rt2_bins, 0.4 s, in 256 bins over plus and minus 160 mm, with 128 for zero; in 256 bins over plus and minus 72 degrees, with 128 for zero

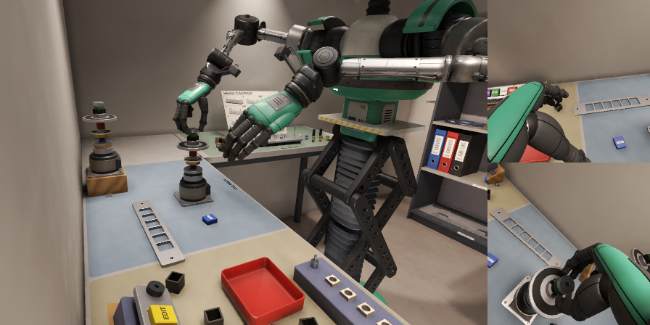R 522 -167 228, -1 0 -100, 98 20 -1, 35, tips 15 21 124, 23 72 126, 6 71 125, -10 40 66, -22 39 59. L 506 134 252, 13 -46 -88, -97 -26 0, 96, tips 15 12 123, 21 -106 124, 4 -106 125, -13 -107 122, -28 -104 102. Base. Camera 798 660 408, -46 -83 -31, -88 47 5

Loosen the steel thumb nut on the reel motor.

0 129 127 128 127 128 46 161 128 128 128 128 128 128 128 128 128 128 128 128 128 128 128 128 128 128 128 128 128 0 128 128 128 128 128 128 128 128 128 128 128 128 128 128 128 128 128 128
